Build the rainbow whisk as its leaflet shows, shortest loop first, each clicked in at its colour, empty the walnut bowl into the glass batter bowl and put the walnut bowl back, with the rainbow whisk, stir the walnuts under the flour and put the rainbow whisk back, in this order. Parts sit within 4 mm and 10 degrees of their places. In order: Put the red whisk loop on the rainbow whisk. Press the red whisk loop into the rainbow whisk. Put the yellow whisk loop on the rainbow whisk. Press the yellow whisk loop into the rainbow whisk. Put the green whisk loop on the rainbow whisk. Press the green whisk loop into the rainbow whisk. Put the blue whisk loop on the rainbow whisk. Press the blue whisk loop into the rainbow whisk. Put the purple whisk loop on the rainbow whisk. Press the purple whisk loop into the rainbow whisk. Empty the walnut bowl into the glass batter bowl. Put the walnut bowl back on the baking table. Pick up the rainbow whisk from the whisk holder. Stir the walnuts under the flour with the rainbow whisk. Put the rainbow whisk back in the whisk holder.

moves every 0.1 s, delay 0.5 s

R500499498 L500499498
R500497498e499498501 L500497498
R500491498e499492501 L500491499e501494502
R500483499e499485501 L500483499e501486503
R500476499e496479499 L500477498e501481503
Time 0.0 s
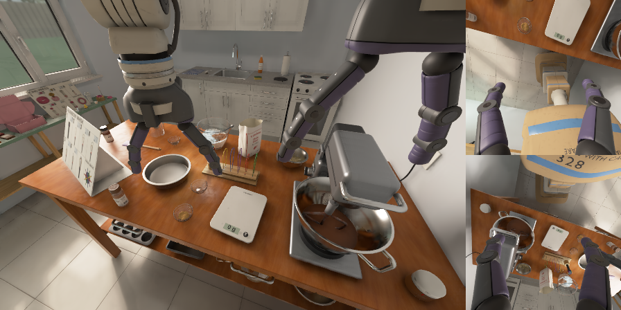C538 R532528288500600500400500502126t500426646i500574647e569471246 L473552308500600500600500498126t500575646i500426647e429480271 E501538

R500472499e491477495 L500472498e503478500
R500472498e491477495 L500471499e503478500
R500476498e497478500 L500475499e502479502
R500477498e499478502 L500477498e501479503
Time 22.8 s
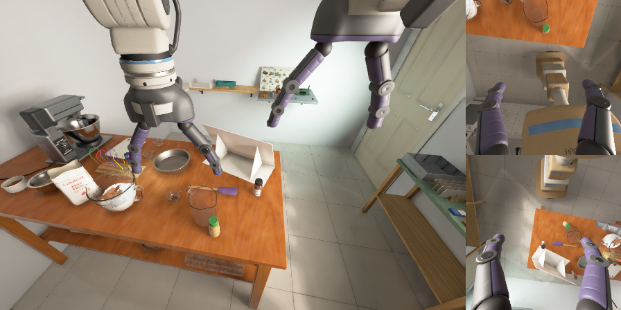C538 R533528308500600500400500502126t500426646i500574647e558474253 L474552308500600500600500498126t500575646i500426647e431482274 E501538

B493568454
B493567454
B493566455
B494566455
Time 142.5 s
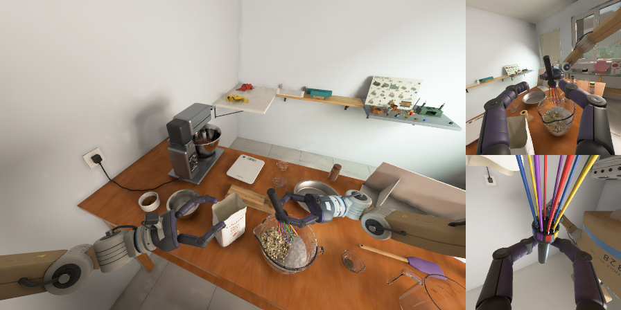C538 R532605320401492486514500401015t500486645i500517646e614572278 L490592311594486531532504405050t500534646i500467646e376577267 E501538

L511502502
R499498498 L503500500
hold
hold
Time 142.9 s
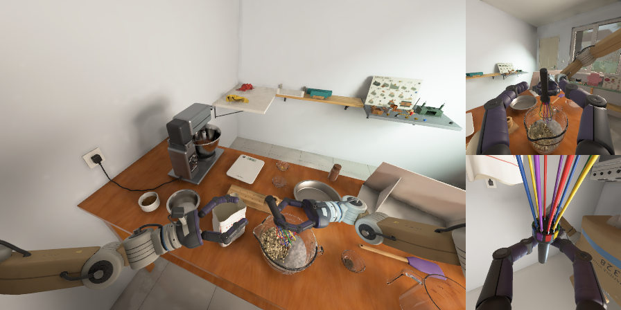C538 R532610321401491486514500401015t500486645i500517646e610577278 L503593313594482530529493405050t500534646i500467646e387583273 E501538

hold
hold
L499499499
L498500498
hold
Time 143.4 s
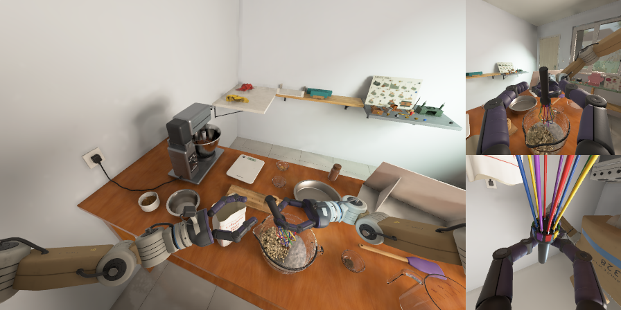C538 R532610321401492486514500401015t500486645i500517646e610577278 L508594314594483530529493405050t500534646i500467646e392586276 E501538

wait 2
L510496502
L519494505500501500500t500493499i500509499
L525493506t500495500i500504500
L525494506t500495500i500504500
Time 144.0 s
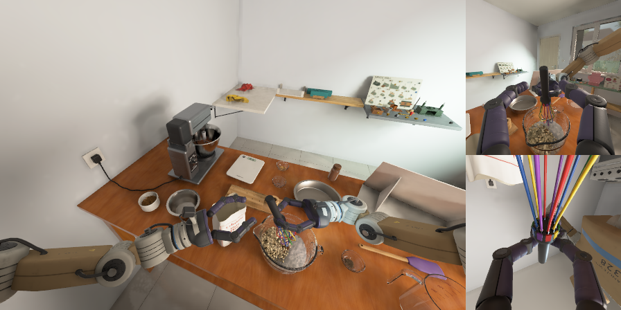C538 R532610321401492486514500401015t500486645i500517646e610577278 L507595314594483530530493405050t500534646i500467646e391586275 E501538

L523494505t500492499i500512498
L518495504t500482494i500526491
L510497502t500501500i500499501
Li500490503
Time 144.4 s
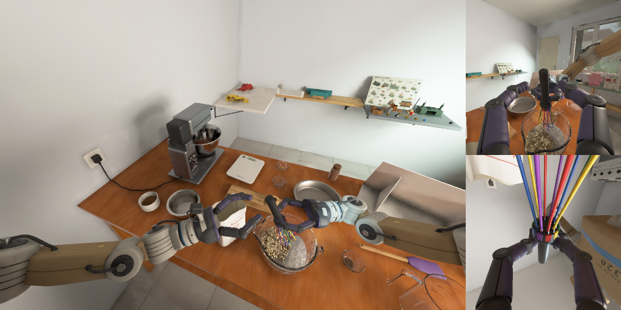C538 R532610321401492486514500401015t500486645i500517646e610577278 L512593316594483530529493404043t500530646i500471646e395587277 E501538

Lt500511503i500484505
Lt500498502i500501502
Lt500496500i500504500
Lt500495500i500506500
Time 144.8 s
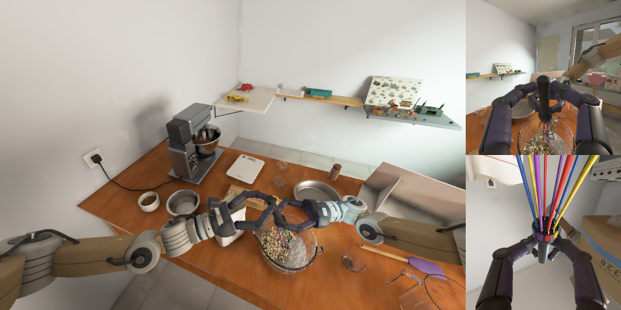C538 R532610320401492486514500401015t500486645i500517646e610577278 L521592318594483529529493404014t500517643i500487642e403588281 E501538

Lt500494500i500506500
Li500506500
Lt500495500i500506500
Lt500494500i500506500
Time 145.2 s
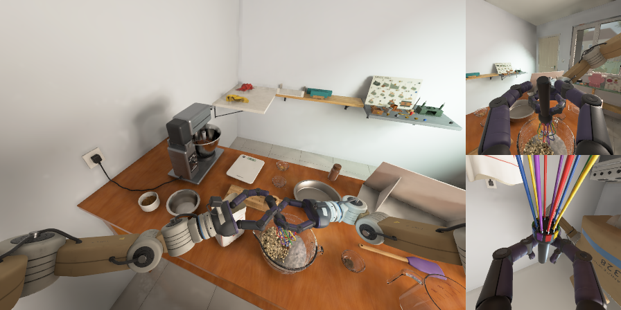C538 R532610320401492486514500401015t500486645i500517646e610577278 L522592319594483529529493404033t500525646i500475647e404589281 E501538

Lt500493497i500510496
Lt500482491i500527486
Lt500472484i500541474
Lt500470482i500543471
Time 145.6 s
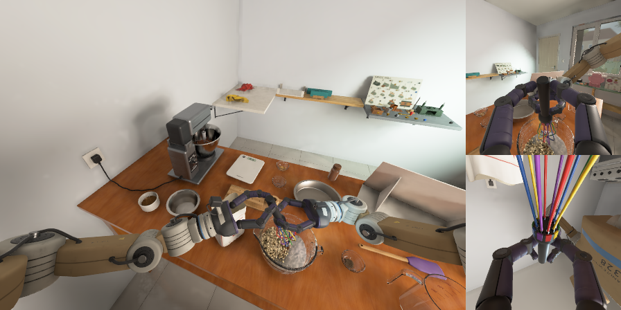C538 R532610320401492486514500401015t500486645i500517646e610577278 L522592319594483529529493404020t500519646i500482647e404588281 E501538

Lt500470483
hold
Lt500471484
hold
R500499498501500499500
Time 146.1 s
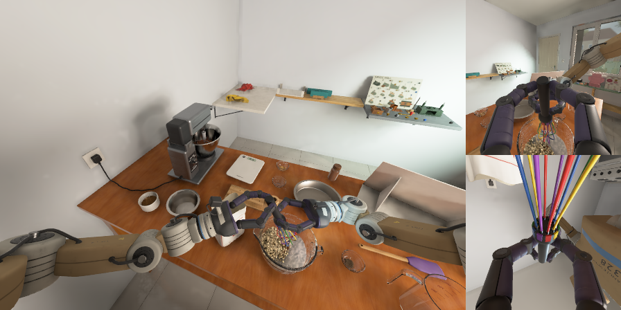C538 R532610320401492486514500401015t500486645i500517646e610577278 L522592319594483529529493404015t500516645i500484646e404588281 E501538

R501500498501501498500 L501500499500500501500
R503503498501501496500 L504502500500499502500
R505507499501500492500 L507506500499499504500e507497506
R507511499502500489500 L510510500499500506500
R508514500502500487500 L512513501499500507500
R509517500503500485500 L515516501499500509500
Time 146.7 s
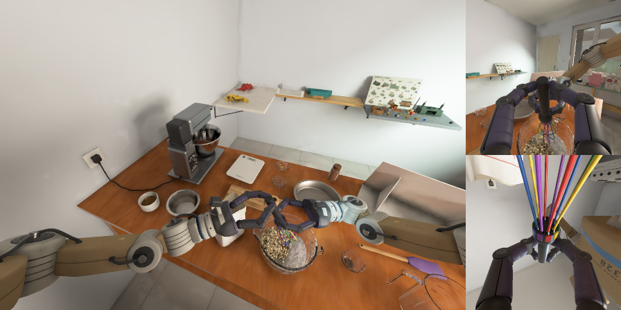C538 R532610320401492486514500401015t500486645i500517646e610576278 L522592319594483529529493404015t500515645i500484646e404588281 E501538

R510519500503500483500 L516517501499500510500
R511520500503500482500 L517518501499499510500
R512520501502500482500 L519519502499499509500
R511519502502500483500 L519518504499500509500
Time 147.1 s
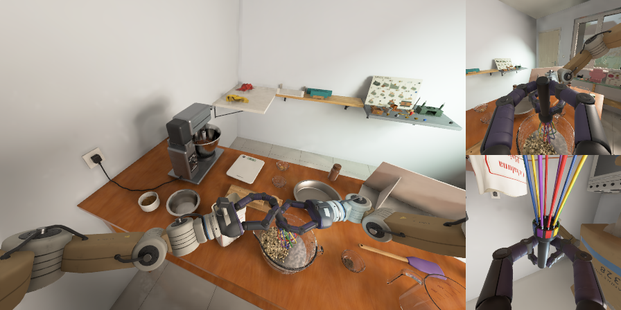C538 R535614321401504487513500401015t500486645i500517646e612572279 L526596319595489530529494405015t500515645i500484646e406588283 E501538

R509518507502500485500 L516517509499500509500
R504516512502499487500 L510515513499500508500e518491510
R493511513502499490500e486499510 L498511513499500506500
R481506509502500493500e490498507 L486505508
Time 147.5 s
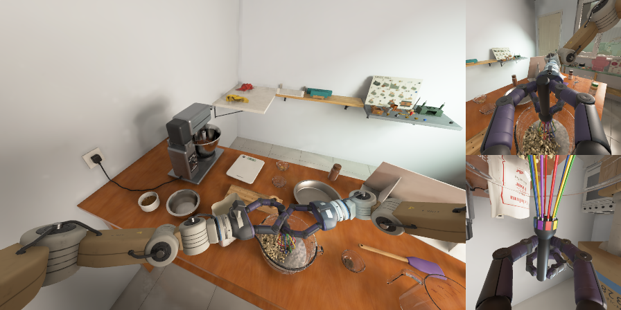C538 R540623322404527488513501401015t500485645i500517646e613563283 L533605320595503530530496405015t500515645i500484646e412588285 E501538

R472501496e495497504 L477500495500500502500
R470495482501500498500e502494500 L476494481
R479490468e514492492 L486489468
R493488460e523492485 L501487461
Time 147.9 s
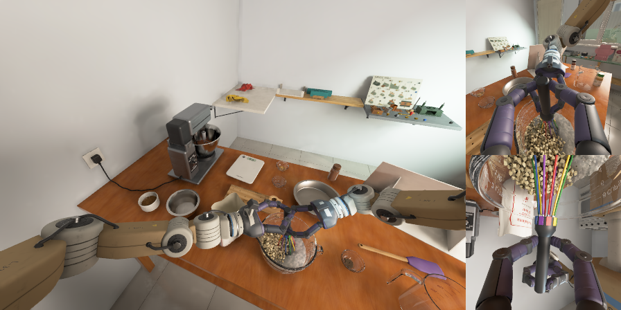C538 R544631325411545488514500401015t500486645i500517646e610557287 L538612325595514530530498405015t500515645i500484646e419586288 E501538

R512487461e530494476 L520486463
R528488470e530496471 L534487472
R540489486e522498478 L543488489
R544491503e511496489 L544491505
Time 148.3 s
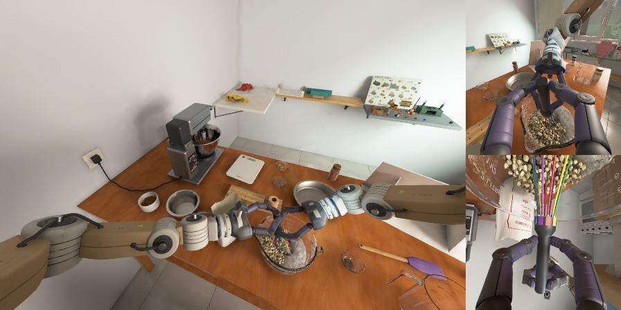C538 R536632323413549489513501401014t500485645i500516645e610556287 L530613321594516530531498405015t500515645i500484646e412585287 E501538

R538495522e496497506 L535495524
R526498536e484505518 L523498537
R507502543e472512527 L503503543
R490506544 L486506542
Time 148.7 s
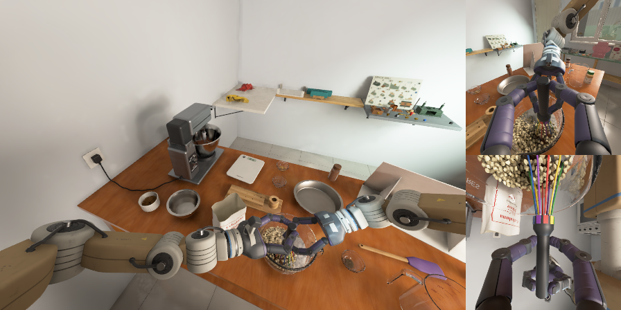C538 R543627310413549489513502401015t500484645i500515645e622552278 L539608309594516530530499405015t500516645i500485646e416587287 E501538

R473508536 L470508533
R463509523 L460509520
R458508506 L457508503e466501498
R457508492 L460507488e464502495
